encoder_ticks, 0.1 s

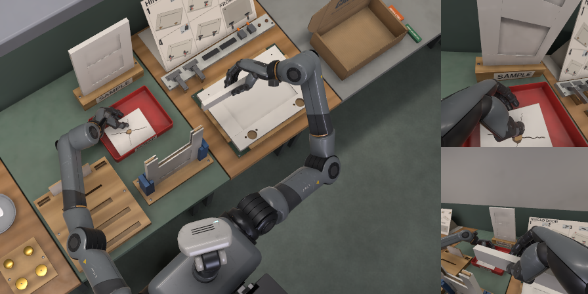R joints -17 68 60 98 -72 92 -164, 382 -440 360, 10 61 -78, 99 -12 4, 9, tips 17 33 123, 25 59 124, 6 57 124, -13 56 120. L joints 66 5 -43 34 -103 54 -146, 636 -200 48, -40 -63 -67, -91 19 37, 31, tips 17 -23 124, 26 -71 125, 6 -70 125, -15 -71 121. Torso joints 566. Base. Camera -44 216 1929, 19 -30 -94, -70 -71 8
1856,2820,2729,3162,1226,3098,184,9,17,33,123,25,59,124,6,57,124,-13,56,120,2798,2103,1556,2436,881,2658,383,31,17,-23,124,26,-71,125,6,-70,125,-15,-71,121,566,0,0,2048

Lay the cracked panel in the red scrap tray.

1856,2819,2730,3162,1226,3098,184,0,21,66,108,23,38,114,6,42,115,-13,52,119,2782,2111,1563,2467,854,2628,382,30,17,-23,123,26,-70,125,6,-70,125,-15,-71,121,566,0,0,2048
